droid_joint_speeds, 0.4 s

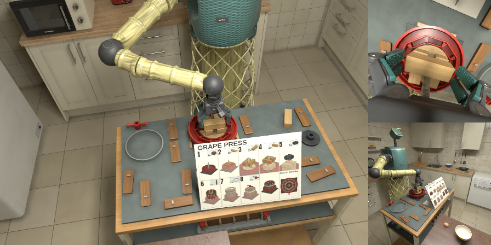R joints 80 33 88 109 80 85 -117, 666 -17 1013, 0 1 -100, 24 -97 -1, 110. Torso joints 821. Base. Camera 1598 35 2110, -64 -13 -76, -11 99 -8

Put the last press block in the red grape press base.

[0.08, -0.26, 0.08, -0.15, 0.10, 0.12, 0.18, 0.01, -0.005, 0.000, 0.000, 0.000]
